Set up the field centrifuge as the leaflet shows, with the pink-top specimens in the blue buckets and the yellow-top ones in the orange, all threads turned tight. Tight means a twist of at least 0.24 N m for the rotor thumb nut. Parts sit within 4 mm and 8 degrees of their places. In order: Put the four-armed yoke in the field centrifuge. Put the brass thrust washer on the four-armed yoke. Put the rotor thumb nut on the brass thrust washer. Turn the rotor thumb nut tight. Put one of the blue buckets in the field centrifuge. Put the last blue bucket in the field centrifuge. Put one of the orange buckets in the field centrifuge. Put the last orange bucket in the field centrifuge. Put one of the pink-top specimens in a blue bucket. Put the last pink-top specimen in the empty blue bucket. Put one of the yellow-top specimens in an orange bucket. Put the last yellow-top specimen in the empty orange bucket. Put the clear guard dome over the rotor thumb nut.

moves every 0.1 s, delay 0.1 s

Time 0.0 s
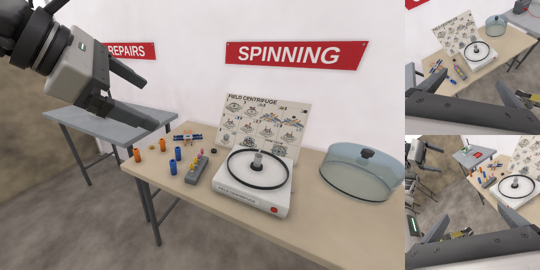C529 R555528279438555557574515565110e628556229 L476523323558564551537536414110e390535289 E510529

hold
B502500496
B509500485
B517500471
B525499457
L502501501 B532498446
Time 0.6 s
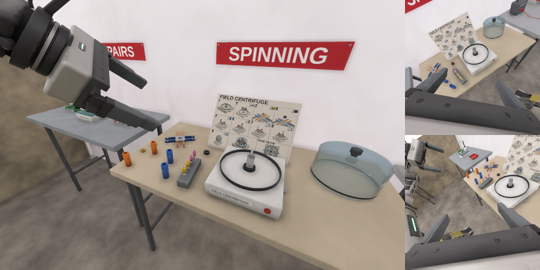C529 R555528279439555557574515565110e627556230 L476523323558563551537536414110e389535286 E510529

R501500500 B538498437
B541498431
L500500501 B542497428
B542497428
B540497432
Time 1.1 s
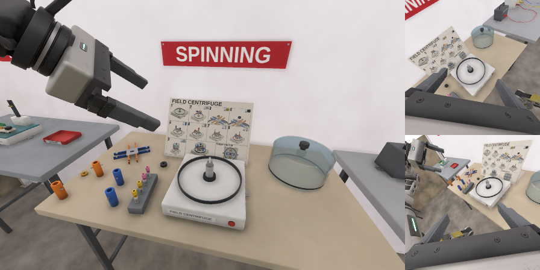C529 R555527279439555557574515565110e627556230 L477523323558564551537536414110e388535284 E510529

B536498439
R500500499 B530498448
B523499459
B516499472
B508500487
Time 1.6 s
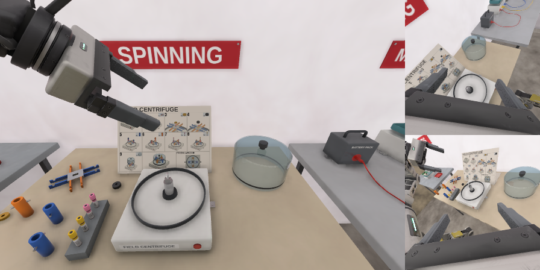C529 R555528279438555557574516565110e627556229 L476523323558564551537536414110e389535287 E510529

R499500500 L498499499 B503500502
B502500516
B505500529
B509501541
R499500501 L499501500 B513501552
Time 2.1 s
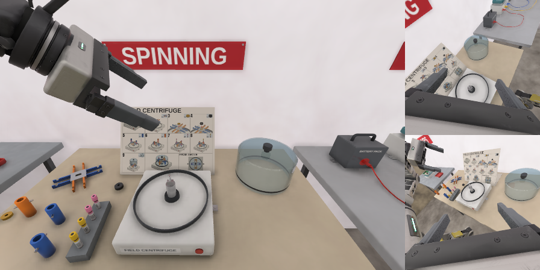C529 R555528279438554557574515565110e628556227 L476522323558564551537536414110e391535290 E510529

B515501561
B516501568
B516501572
B516501574
B516501573
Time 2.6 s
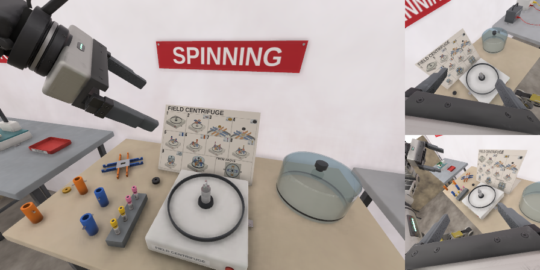C529 R555528279438555557574515565110e628556224 L476523323558564551537536414110e392535291 E510529

B515501569
B514501563
R500500500 B512501554
B510500544
B507500532
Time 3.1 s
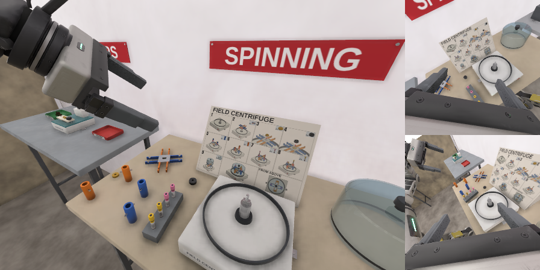C529 R555528279438555557574515565110e628556226 L476523323558564551537536414110e391535290 E510529

L501500500 B504500519
hold
R501500499 L501500500
R501500499
hold
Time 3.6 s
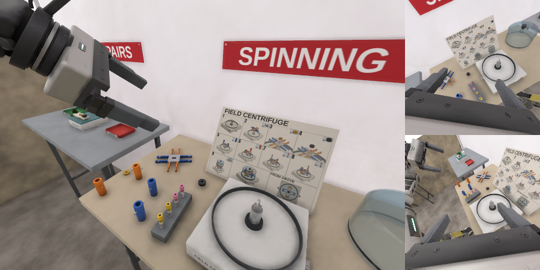C529 R555528279438555557574515565110e627556229 L476523323558564551537536414110e390535289 E510529

hold
E497504
E483521
E465543
E453557
E459550
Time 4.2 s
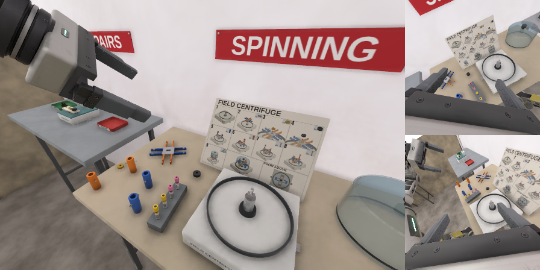C533 R552526283435555553570515570110e627554237 L471521322554564555542536417110e387533283 E507534

hold
hold
hold
hold
hold
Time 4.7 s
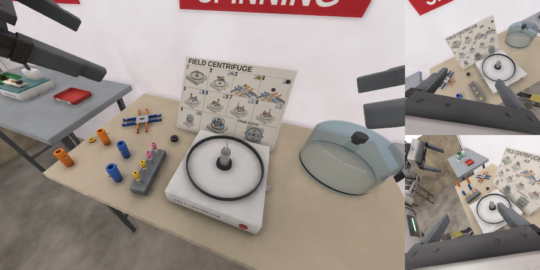C543 R544523291428555543559515579110e625551257 L458518318546564562553536423110e380530268 E499544

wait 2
L496501512500495498464
L492504525499490497500
L489512535499486496500
L487518542499483494500
L485522544499482494500
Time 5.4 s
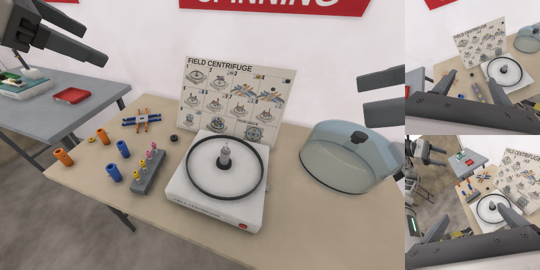C543 R544523291428555543559515579110e625551257 L454520328540563567564533431074e381531269 E499544

L485523544499482494500
L485522543500482494500
L485522543500482494500
L485522543499482494500
L485523543499482495500
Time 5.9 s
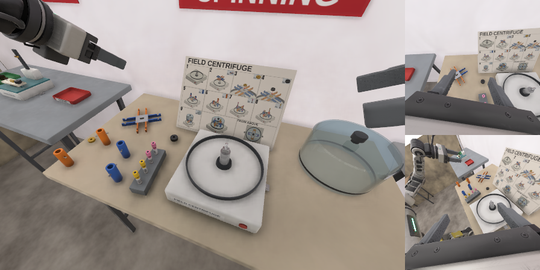C543 R544523291428555543559515579110e625551257 L446532352523560577587523456074e384538274 E499544

L485524543499482495500
L485524543500482494500
L485527542500482494500
L486531540499483494500
L487534537499484495500
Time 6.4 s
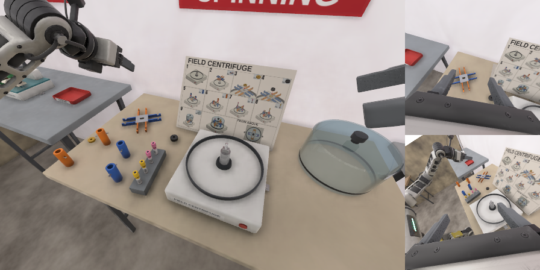C543 R544523291428555543559515579110e625551257 L438546375502560580598512488074e393544283 E499544

L488537534500485496500
L489539529500487496500
L491541525500489496500
L492542522500491497500
L494545518500493497500
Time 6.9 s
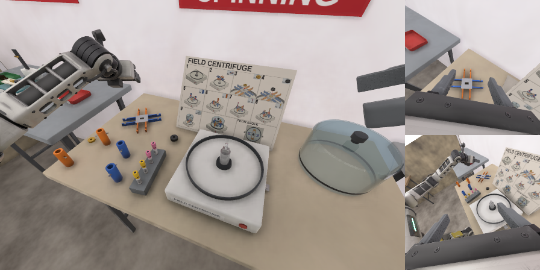C543 R544523291428555543559515579110e625551257 L431569394486562577599503515074e406553291 E499544

L495545514500494498500
L496545510500495498500
L498545507500497499500
L499544504500498500500
L500538502
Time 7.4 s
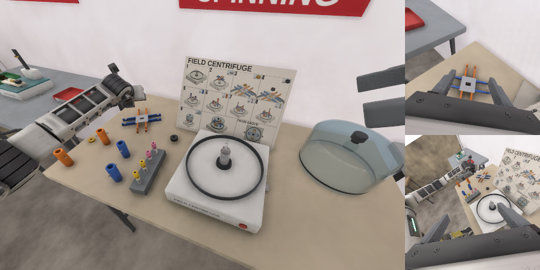C543 R544523291428555543559515579110e625551257 L429591400481563575597500524074e412560292 E499544

L500530500
L500516500
L500505500
hold
hold
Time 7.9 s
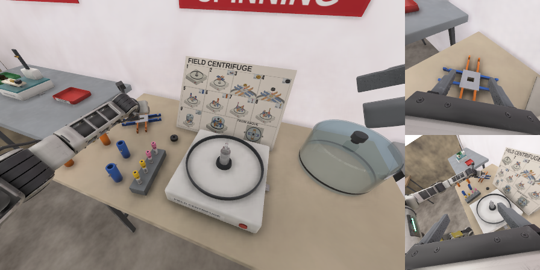C543 R544523291428555543559515579110e625551257 L429605400481563575597501525074e416564291 E499544

hold
L499509506e505495505
L498519512e513492510
L498523512e518494510
L498523509e519496508
L499520504e515498506
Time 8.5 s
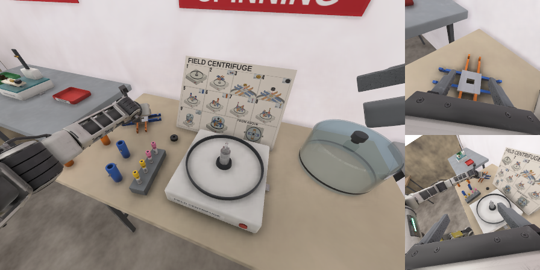C543 R544522291428555543559515579110e625551257 L428611404481563575597500525074e421562294 E499544

L499515501e509500503
L499509500e505499501
hold
hold
hold
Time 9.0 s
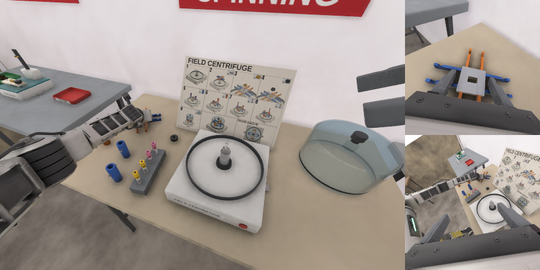C543 R544522291428555543559515579110e625551257 L428618405481563575597500525074e426561297 E499544

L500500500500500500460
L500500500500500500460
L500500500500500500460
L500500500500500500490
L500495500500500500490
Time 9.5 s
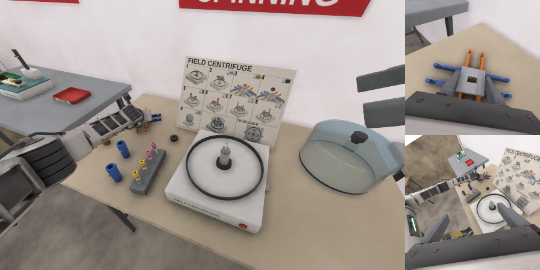C543 R544523291428555543559515579110e625551257 L428618405481563575597500525055e426561297 E499544

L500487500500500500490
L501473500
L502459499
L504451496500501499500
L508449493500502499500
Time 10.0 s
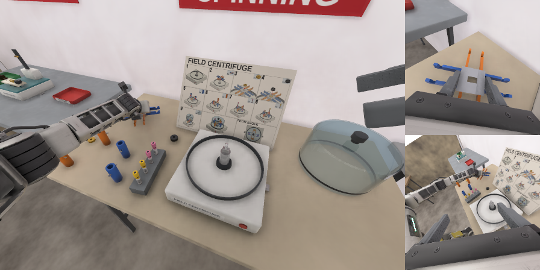C543 R544523291428555543559515579110e625551257 L428605405481563575597500525055e419557296 E499544

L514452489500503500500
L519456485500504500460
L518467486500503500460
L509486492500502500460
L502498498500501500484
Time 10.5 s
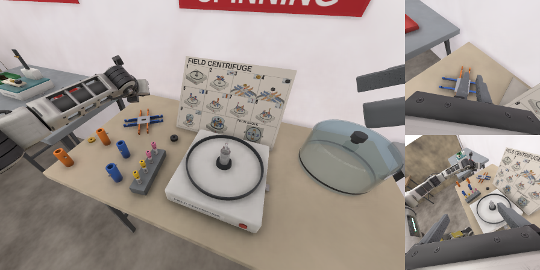C543 R544523291428555543559515579110e625551257 L436582399485563577598500519002e409549294 E499544

hold
hold
L497513500498499500540
L494528500496498499540
L493538501495498499540
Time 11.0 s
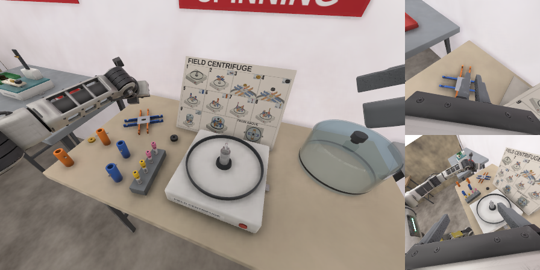C543 R544523291428555543559515579110e625551257 L435586398485564575598500520027e409550294 E499544

L492540501495498499534
L493536500496498499500
L494528499496499499500
L497515500
hold
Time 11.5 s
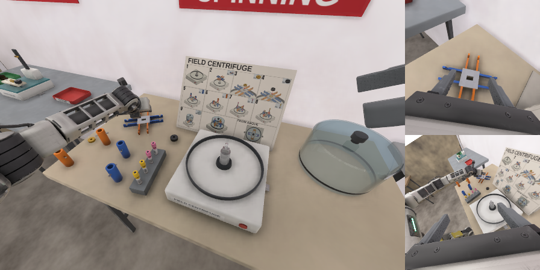C543 R544523291428555543559515579110e625551257 L431605398484571569597500523074e414556294 E499544

hold
hold
hold
L499509506
L497519512500499500500
L497524512
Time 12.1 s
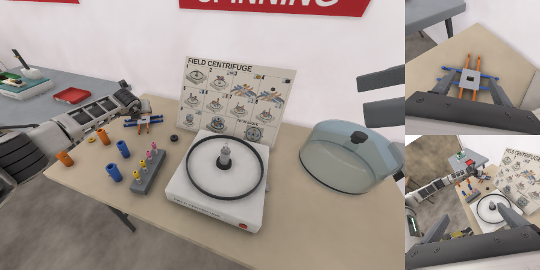C543 R544522291428555543559515579110e625551257 L431607400484571569597500523074e415556295 E499544

L498523508
L499520504
L500516501
L500509500
hold
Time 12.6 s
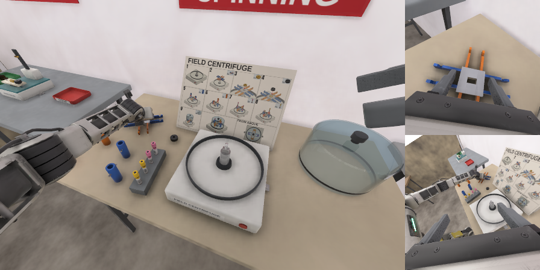C543 R544523291428555543559515579110e625551257 L430618403484571569597500523074e426559297 E499544

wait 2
L500500500500500500460
L500500500500500500460
L500500500500500500460
L500500500500500500490
L500500500500500500490
L500500500500500500490
L500495500
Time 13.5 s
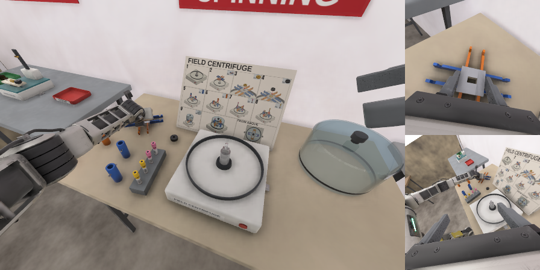C543 R544523291428555543559515579110e625551257 L430618403484571569597500523055e426560297 E499544

L500485500
L500470500
L503456498
L506448495500501500500
L510447492500502500500
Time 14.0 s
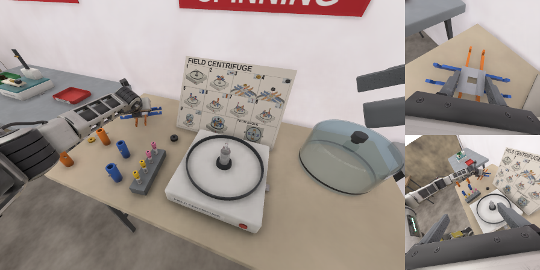C543 R544523291428555543559515579110e625551257 L431604403484571569597500523055e420556297 E499544

L516449488500503500500
L523453483500505500500
L529460477500506500500
L534468472500506500500
L538475469500507500500
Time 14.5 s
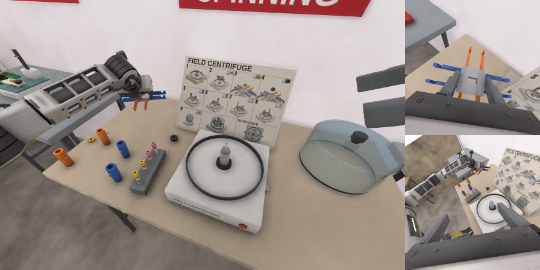C543 R544523291428555543559515579110e625551257 L443579393489571570599500515055e410547295 E499544

L541483467500508500500e495493499
L543490466500508500500e499498500
L544495465500508500500e503503501
L545499465500509500500e505503502
L545500465500509500500
